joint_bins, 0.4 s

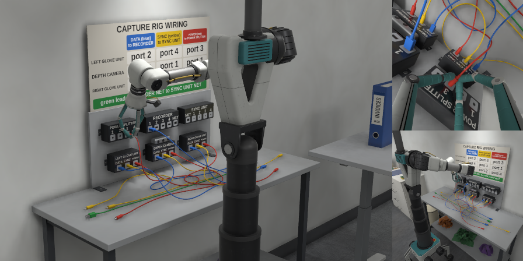R joints 72 25 -91 111 49 -93 -14, 587 -21 210, 36 -11 -93, -14 98 -17, 5, tips 0 -12 197, 4 6 196, -4 7 197. Torso joints 487. Base. Camera -1193 1428 843, 68 -69 -26, -71 -70 1

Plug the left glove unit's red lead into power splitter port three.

128 129 128 132 128 126 130 15 128 119 130 137 134 131 119 134 132 128 128 128 128
